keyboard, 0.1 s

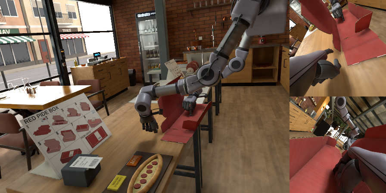R 247 527 1312, -24 89 -38, -48 -45 -75, 0, tips 21 44 80, 21 51 126, 5 43 74, -11 40 66, -27 37 59. L -14 506 1000, -2 98 -18, -16 -18 -97, 0, tips 33 -78 94, 30 -143 97, 5 -40 64, -11 -38 59, -27 -36 54. Base. Camera 1339, -3 27 96, 99 11 0

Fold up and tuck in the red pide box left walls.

L> d10 f4
